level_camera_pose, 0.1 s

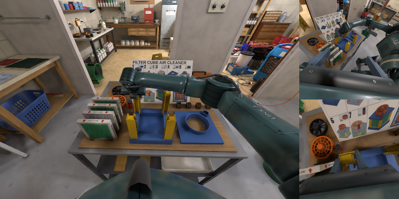R -73 377 463, 2 85 53, 100 1 -5, 36. L -357 84 161, 76 52 38, 46 -1 -89, 110. Base. Head -4 41. Camera 549, 0 66 75, 100 0 0
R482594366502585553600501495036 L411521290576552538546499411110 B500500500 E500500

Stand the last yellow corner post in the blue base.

R482595366501585553600501496047
